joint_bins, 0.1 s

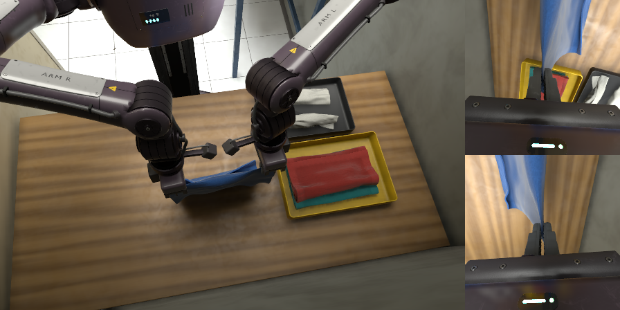R joints 117 26 -114 106 -71 10 81, 493 -91 273, 18 -1 -98, 98 -5 18, 4. L joints 116 32 -114 105 -71 9 69, 508 123 273, 18 -1 -98, -98 5 -18, 4. Torso joints 805. Base. Camera 693 -45 1012, -30 13 -94, 30 95 3

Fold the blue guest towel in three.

133 127 129 123 127 130 124 0 132 126 129 121 127 130 124 0 129 128 128 128
